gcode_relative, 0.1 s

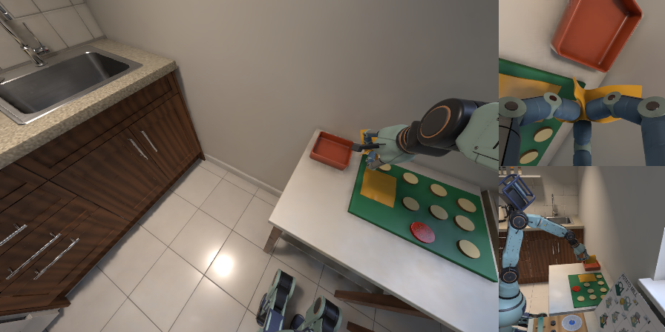R 526 90 134, 54 10 -84, 84 -1 54, 7, tips 0 -11 131, 10 6 132, -9 6 132. Base. Camera 65 246 514, 49 29 -82, 50 -86 0

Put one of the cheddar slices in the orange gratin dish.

G91 G1 X12.4 Y19.1 Z-0.7 A-0.6 B6.3 C-0.8 S0.0
